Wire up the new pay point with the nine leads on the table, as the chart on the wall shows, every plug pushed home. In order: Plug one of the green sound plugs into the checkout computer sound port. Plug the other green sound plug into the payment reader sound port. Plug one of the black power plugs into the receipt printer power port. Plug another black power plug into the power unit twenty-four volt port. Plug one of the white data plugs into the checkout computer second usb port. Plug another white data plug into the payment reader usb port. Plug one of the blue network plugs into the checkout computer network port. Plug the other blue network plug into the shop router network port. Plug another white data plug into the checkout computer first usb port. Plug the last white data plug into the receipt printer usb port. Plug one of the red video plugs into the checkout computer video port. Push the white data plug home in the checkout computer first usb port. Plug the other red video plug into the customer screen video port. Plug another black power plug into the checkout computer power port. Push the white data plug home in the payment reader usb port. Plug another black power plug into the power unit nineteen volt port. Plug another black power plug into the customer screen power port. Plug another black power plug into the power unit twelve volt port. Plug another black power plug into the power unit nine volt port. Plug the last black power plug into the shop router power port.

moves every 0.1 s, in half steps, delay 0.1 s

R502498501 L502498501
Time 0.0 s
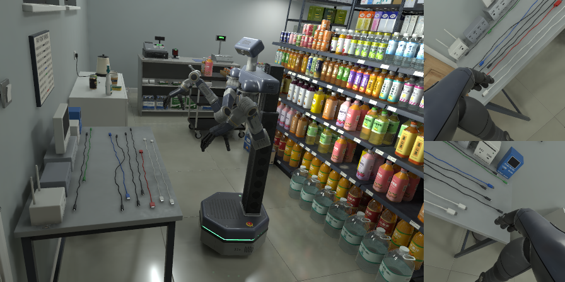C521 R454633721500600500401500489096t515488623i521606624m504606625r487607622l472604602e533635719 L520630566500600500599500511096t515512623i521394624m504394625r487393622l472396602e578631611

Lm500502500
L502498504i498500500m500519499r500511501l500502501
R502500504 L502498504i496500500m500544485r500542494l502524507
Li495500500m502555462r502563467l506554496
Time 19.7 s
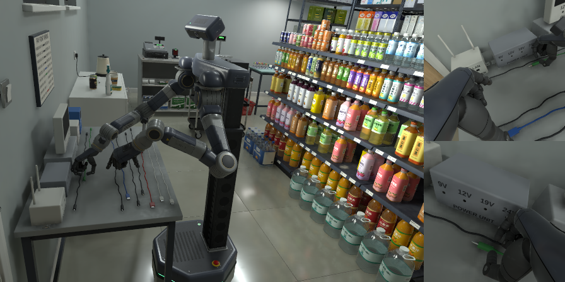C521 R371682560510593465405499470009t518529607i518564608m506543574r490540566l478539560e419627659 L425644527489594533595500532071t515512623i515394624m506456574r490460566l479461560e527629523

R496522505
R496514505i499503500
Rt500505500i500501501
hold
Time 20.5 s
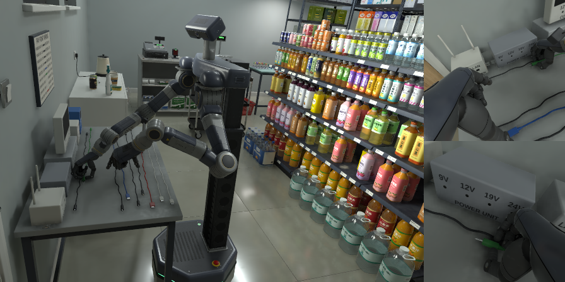C521 R371684559509593464404498471003t518535607i518562607m506543574r490540566l478539560e420627659 L425644528489594533595500532071t515512623i515394624m506456574r490460566l479461560e526629523

Rt500502498i500496499m500500499r500500499l501500499
Rt501509494i502490496m500500497r500500497l501500497
Rt502516490i503485492m500500497
Rt502517491i503485493m500500497r500500497l501500497
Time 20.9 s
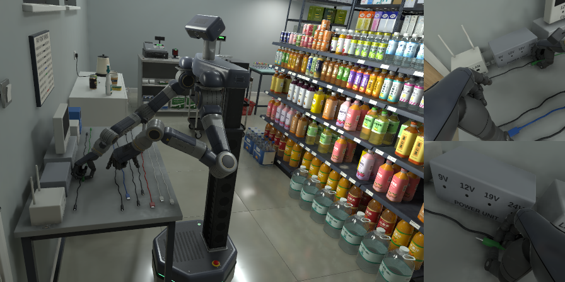C521 R370685559509593465404498470000t518536605i519558605m506543572r490540564l479539558e420627659 L425644527489594533595500532071t515512623i515394624m506456574r490460566l479461560e527629523

R501504506m500500497r500500497l501500497
R501496506i503485492m500500497
R501486506t501517489i503484491m500500497r500500497l500500498
R501470506t502517489m500500497r500501497l500500498
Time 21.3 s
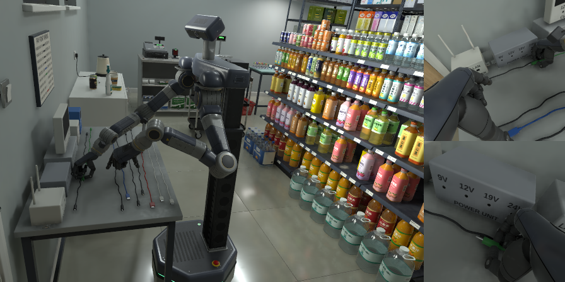C521 R370684559510593465404499470000t519538605i518558607m506543568r490539561l479539555e420627659 L425644527489594533595500532071t515512623i515394624m506456574r490460566l479461560e527629523

R502450504e486486509
R502440504t501514492i502485492m500500497r500501498l500501498e481482509
R500450503i502485491r500501498e486484505
R500476503t501514491m500501498
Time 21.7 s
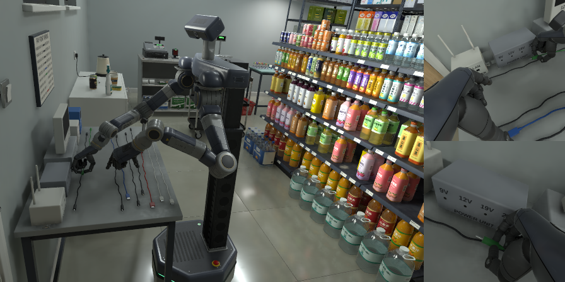C521 R370674560510593465404500470000t519538606i520558607m506543565r490540558l479540552e417624661 L425644528489594533595500532071t515512623i515394624m506456574r490460566l479461560e527629523

Rr499501499l500501499
hold
hold
R505486534500516500500m500501499r500502499l500501499
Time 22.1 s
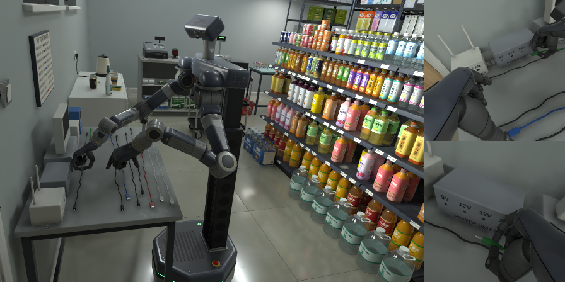C521 R370672560511593465404500470000t518538606i520558607m506544563r490541557l478541551e417624661 L425644527489594533595500532071t515512623i515394624m506456574r490460566l479461560e527629523

R509476566501532498500
R509472580501538498500t502515490i502485490
R507474579501538498500t502517489i502483489e519522538
R501480577501538498500e517518534
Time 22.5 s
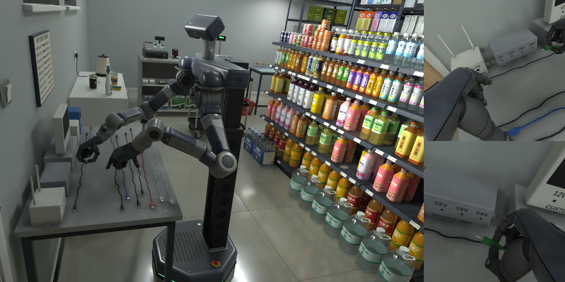C521 R372667575502593464400501496000t518538605i519558607m506545562r490543556l478542550e421629670 L425644528489594533595500532071t515512623i515394624m506456574r490460566l479461560e527629523

R496488578501538498500e519518528
R490496579502538497500e518516526
R484498580502538497500
R483500579503538500500
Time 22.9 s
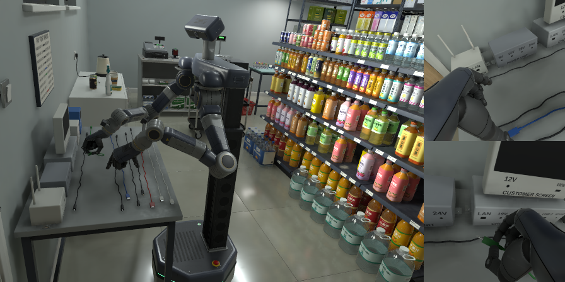C521 R369665592494594465403502524000t518538605i519558607m506545562r490543556l478542550e425633676 L425644527489594533595500532071t515512623i515394624m506456574r490460566l479461560e527629523

R483500579503538500500
R483500579501538498500e513508517
R484500577501538498500e510506517
R482500576501536498500e511504513
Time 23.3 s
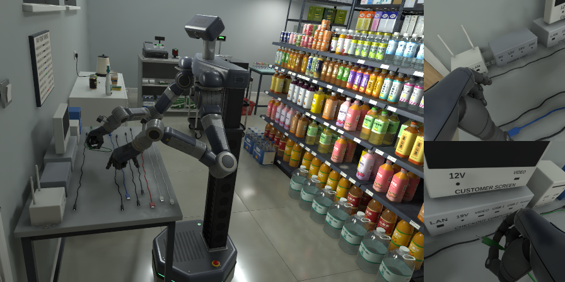C521 R365665609485594469414503551000t518538605i519558607m506545562r490543556l478542550e429636680 L425644527489594533595500532071t515512623i515394624m506456574r490460566l479461560e527629523

R482500576501536498500e510504510
R483500579503538500500e507504510
R486504578503538500500e506504509
R487506577501538498500
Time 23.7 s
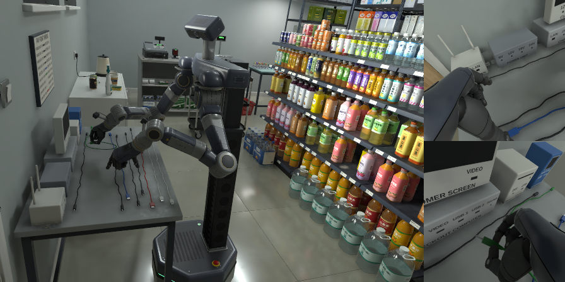C521 R360666626478594476432503573000t518538605i519558607m506545562r490543556l478542550e432637682 L425644527489594533595500532071t515512623i515394624m506456574r490460566l479461560e527629523

R489510573501536498500
R488516568502536497500
R487522555502538497500
R483530530503538500500
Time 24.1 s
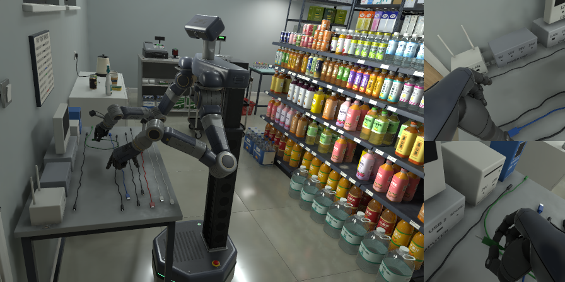C521 R357669640474595483455503589000t518538605i519558607m506545562r490543556l478542550e433638682 L425644528489594533595500532071t515512623i515394624m506456574r490460566l479461560e527629523

R483536510503534500500
R492524501500520500500
R499506502500508500500
hold
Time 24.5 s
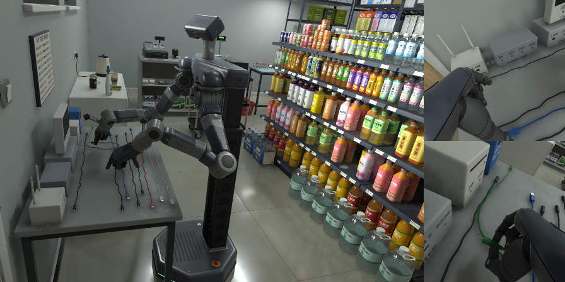C521 R355675642472595489471502596000t518538605i519558607m506545562r490543556l478542550e430636678 L425644527489594533595500532071t515512623i515394624m506456574r490460566l479461560e527629523

R502498501
hold
R497500498
R477504494500498500500
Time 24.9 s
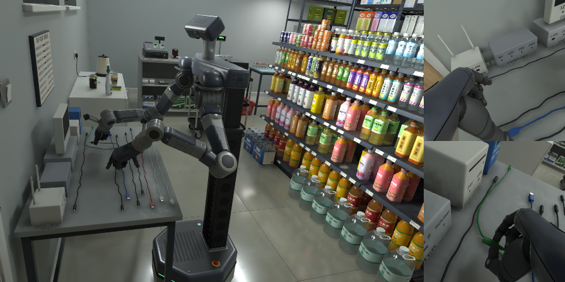C521 R354675641472595489471502596000t518538606i519558608m506545562r490543556l478542550e429636678 L425644528489594533595500532071t515512623i515394624m506456574r490460566l479461560e527629523

R459508488e468476487
R456506486500498500500
R461504486500496500500
R470502491
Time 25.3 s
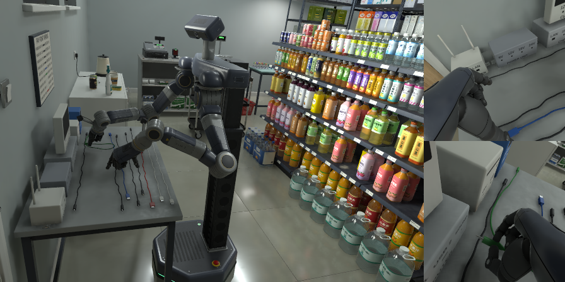C521 R345676638472595489469502595000t518538606i519558608m506545562r490543556l478542550e423631674 L425644528489594533595500532071t515512623i515394624m506456574r490460566l479461560e527629523

R477498494
R490498497
R497498500
hold
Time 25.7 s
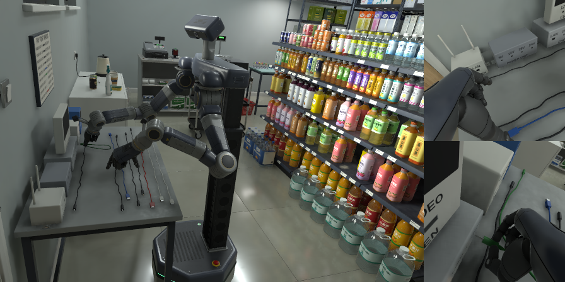C521 R342676637472595489469502595000t519538606i519558608m506545562r490543556l478542550e421629672 L425644527489594533595500532071t515512623i515394624m506456574r490460566l479461560e527629523

hold
hold
R502498504
R501498506501500498500
R499498504
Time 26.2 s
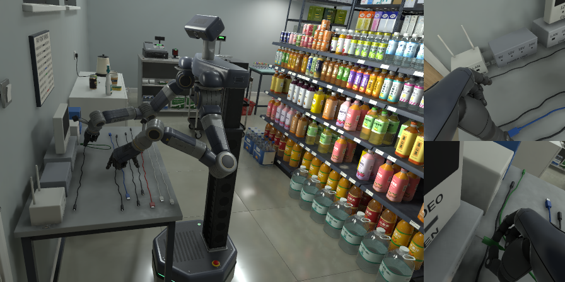C521 R342676637472595489469502595000t519538606i519558608m506545562r490543556l478542550e421629672 L425644528489594533595500532071t515512623i515394624m506456574r490460566l479461560e527629523

R497498500501500498500
R496500499
R496498499
R496498499
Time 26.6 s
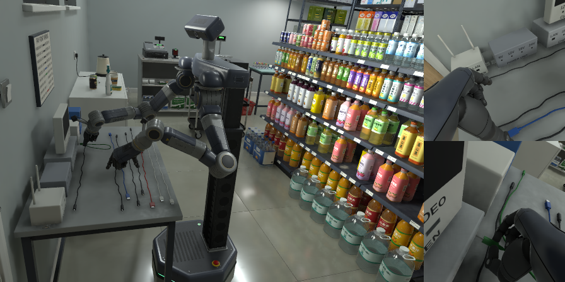C521 R341676637474596490469502595000t519538606i519558608m506545562r490543556l478542550e420628671 L425644528489594533595500532071t515512623i515394624m506456574r490460566l479461560e527629523

R496498499
R494496501
R493496500
hold
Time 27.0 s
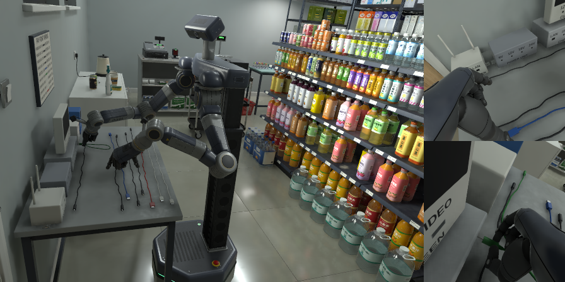C521 R340676637474596490469502595000t518538605i519558608m506545562r490543556l478542550e419628670 L425644528489594533595500532071t515512623i515394624m506456574r490460566l479461560e527629523

hold
hold
R497496500
hold
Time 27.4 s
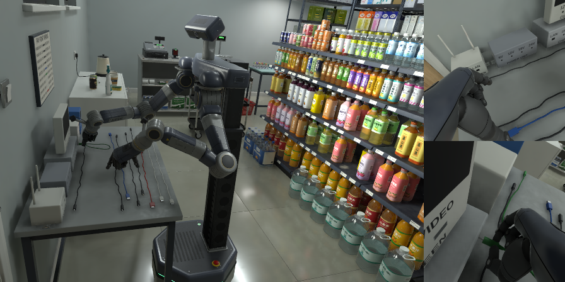C521 R340676637474596490469502595000t518538605i519558608m506545562r490543556l478542550e419627670 L425644528489594533595500532071t515512623i515394624m506456574r490460566l479461560e527629523

Rt503520486i504480486
R494496498t504525481i505476481
R492494497t505526480i506476480
R491494496t505527479i506474479
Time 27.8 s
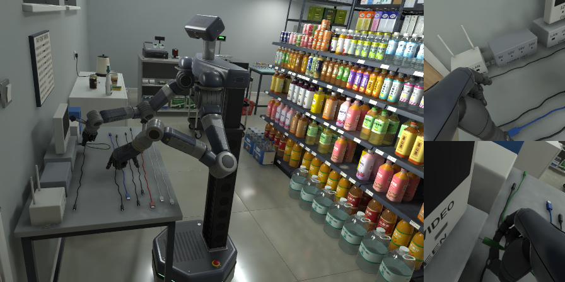C521 R339676637474596490469502595000t518538606i518558608m506545562r490543556l478542550e418627670 L425644528489594533595500532071t515512623i515394624m506456574r490460566l479461560e527629523

R491494496
R488494496
R488494496
R486494495
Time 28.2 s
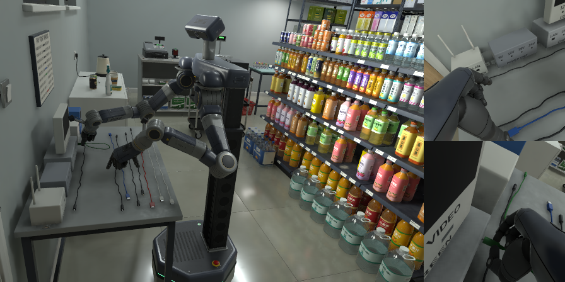C521 R339676636474596490469502595000t517539605i518559608m506545562r490543556l478542550e418626669 L425644528489594533595500532071t515512623i515394624m506456574r490460566l479461560e527629523

R485496494
R482496494
R485496494
hold
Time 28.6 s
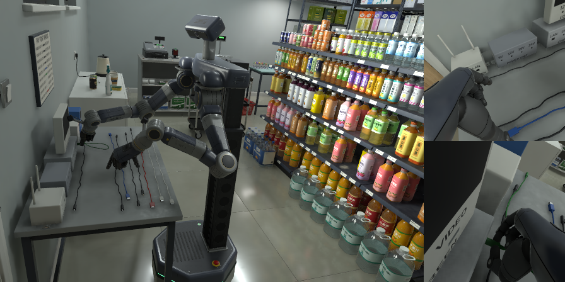C521 R337676636474596490469502595000t516539605i518559608m506545562r490543556l478542550e417625667 L425644528489594533595500532071t515512623i515394624m506456574r490460566l479461560e527629523

hold
R488494496
hold
hold
R496494499
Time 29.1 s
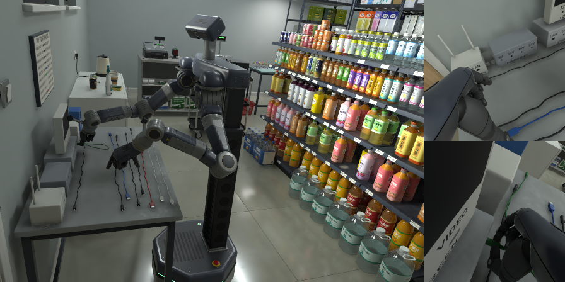C521 R337676636474596490470502595000t516539605i518559608m506545562r490543556l478542550e417625667 L425644528489594533595500532071t515512623i515394624m506456574r490460566l479461560e526629522

R503496502
R508496503
R508496503
R508496503
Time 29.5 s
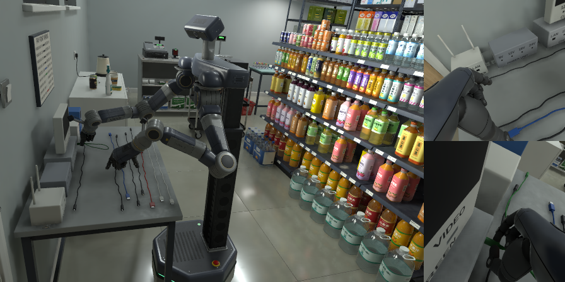C521 R338676636474596489469502595000t518539606i518559608m506545562r490543556l478542550e418626669 L425644527489594533595500532071t515512623i515394624m506456574r490460566l479461560e527629523

hold
hold
hold
R499496502
R493496500t503521485i505478485
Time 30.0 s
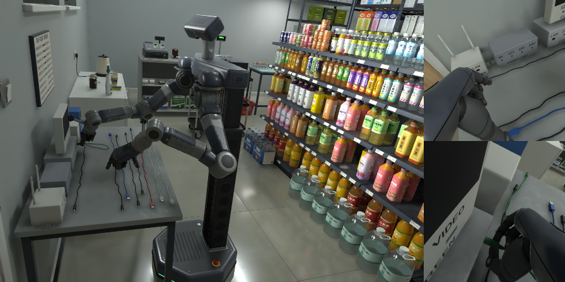C521 R338676636474596490469502595000t518539606i518558608m506545562r490543556l478542550e418626669 L425644527489594533595500532071t515512623i515394624m506456574r490460566l479461560e527629523

Rt501508496i502492496
R494496498t500499500i500501500
Rt501498500i500502500
Rt501497500i499503500
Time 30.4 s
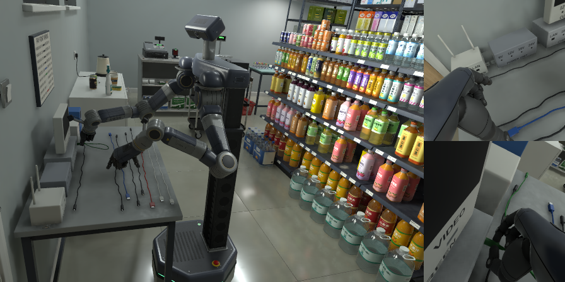C521 R337675636473596490469502595000t517538606i519560608m506545562r490543556l478542550e417625668 L425644528489594533595500532071t515512623i515394624m506456574r490460566l479461560e527629523

Rt501496500i500504500
Rt500492501i499506499m500499505r500498504l500498504
R503498502i499504499m500498507r500499503l500499503
Rt499496500i499501500m500499508r500498507l501498506
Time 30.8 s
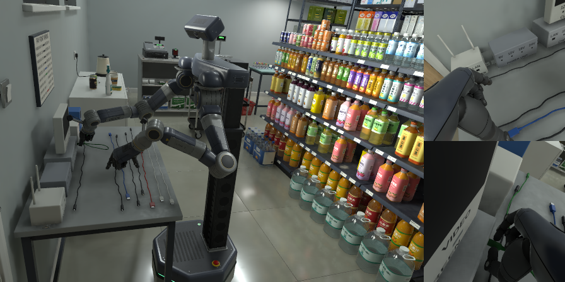C521 R337675635473596490469502595008t518532607i518565608m506544565r490542558l478541552e417625668 L425644527489594533595500532071t515512623i515394624m506456574r490460566l479461560e527629523

Ri500499500m500500506r500500504l501499503
R503498502m500500505r500500504l500500502
R509484504m500500502r500500502l500500502
R517470507m500500502r500500502
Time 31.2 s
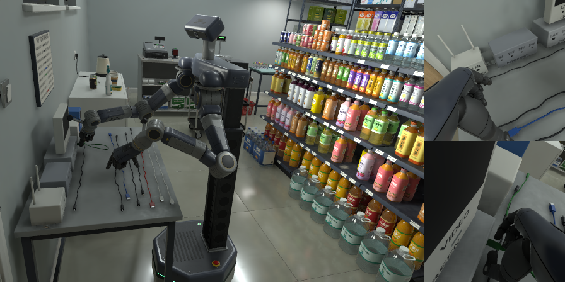C521 R337675636474596490469502595010t517529606i517565608m506543573r490541563l478540556e417626669 L425644527489594533595500532071t515512623i515394624m506456574r490460566l479461560e527629523

R528464513e505506524
R535468513r500500501l501500502e510508527
R525482510r500499501
R509494504
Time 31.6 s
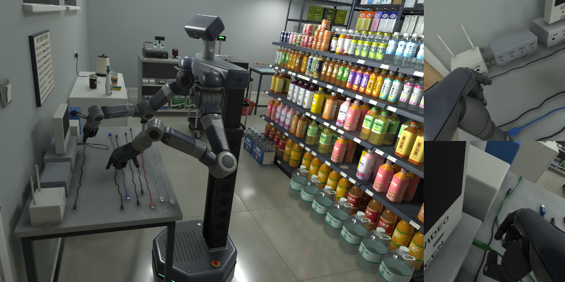C521 R343668638473596489469502595010t517529606i517565608m506543574r490541565l479539559e419628673 L425644528489594533595500532071t515512623i515394624m506456574r490460566l479461560e527629523

Rr500499501
hold
R505498504
R521486508500496500500
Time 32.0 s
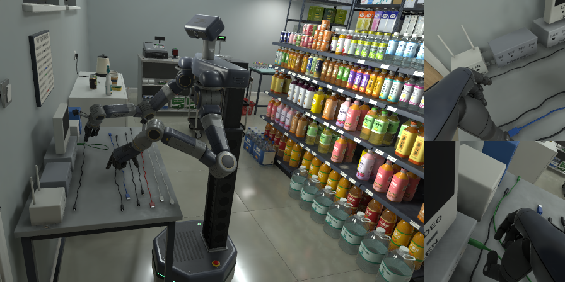C521 R343668638474596490469502595010t517529606i517565608m506543574r490540566l479539560e420628673 L425644527489594533595500532071t515512623i515394624m506456574r490460566l479461560e527629523

R537476514500490500500
R539476518499480502500
R535480520499472502500
R530482519499468502500
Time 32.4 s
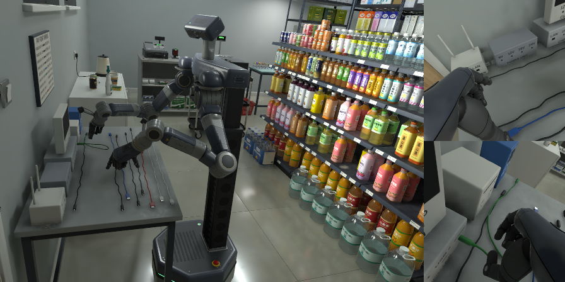C521 R350663640474596486458502591010t517529606i517565608m506543574r490540566l479539560e426633681 L425644528489594533595500532071t515512623i515394624m506456574r490460566l479461560e527629523

R530482517499464502500e538518547
R530482517500462500500
R529484518498464499500
R529484518497464500500
